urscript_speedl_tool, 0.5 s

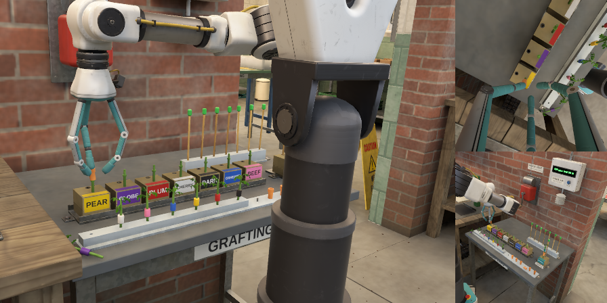R -257 284 855, -1 100 2, 60 2 -80, 28, tips 0 -20 200, 18 10 200, -17 10 199. Camera 401, 1 27 96, 100 -5 0

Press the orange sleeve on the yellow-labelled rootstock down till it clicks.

speedl(in_tool([0.002, -0.002, -0.009, 0.00, 0.00, 0.00]), a=5)
rq_move(206)
set_thumb([0.000, 0.002, -0.002])
set_index([0.000, 0.000, 0.000])
set_middle([0.000, 0.000, 0.000])
